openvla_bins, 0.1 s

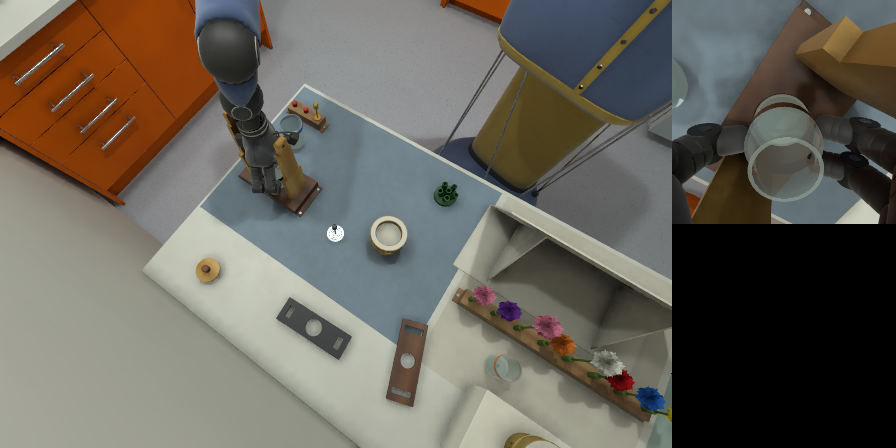R -159 -129 821, 4 37 93, -5 93 -37, 48, tips 0 -38 163, 15 34 163, -15 31 158. Base. Camera 782, -4 -33 -94

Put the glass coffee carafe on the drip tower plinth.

128 128 128 128 128 128 55 128 128 128 128 128 128 128 128 128 128 128 128
